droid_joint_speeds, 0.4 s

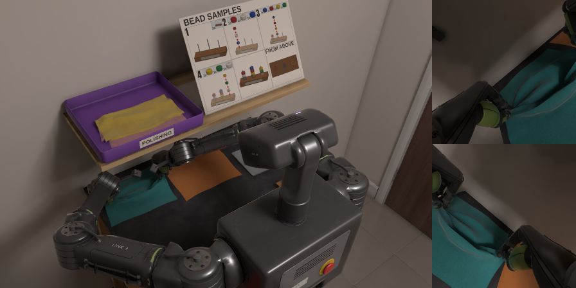R joints 88 9 -110 70 52 -51 78, 628 15 52, 8 3 -100, 99 10 8, 0, tips 12 53 118, 21 44 123, 3 58 125, -13 47 122, -28 50 109. L joints 80 38 -99 75 -126 43 -127, 644 214 30, 4 -2 -100, -100 6 -4, 0, tips 15 -39 125, 21 -51 126, 4 -51 125, -13 -47 121, -28 -49 109. Torso joints 400. Base. Camera -354 470 1119, 62 -44 -65, -56 -82 2

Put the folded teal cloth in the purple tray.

[0.00, 0.00, 0.00, 0.00, 0.00, 0.00, 0.00, 1.00, 0.000, 0.000, 0.000, 0.000, 0.000, 0.000, 0.000, 0.000, 0.000, 0.000, 0.000, 0.000, 0.000, 0.000, 0.000, 0.06, 0.10, 0.03, 0.20, -0.10, 0.07, 0.11, 1.00, 0.000, 0.000, 0.000, 0.000, 0.000, 0.000, 0.000, 0.000, 0.000, 0.000, 0.000, 0.000, 0.000, 0.000, 0.000, 0.000, 0.000, 0.000, 0.000]
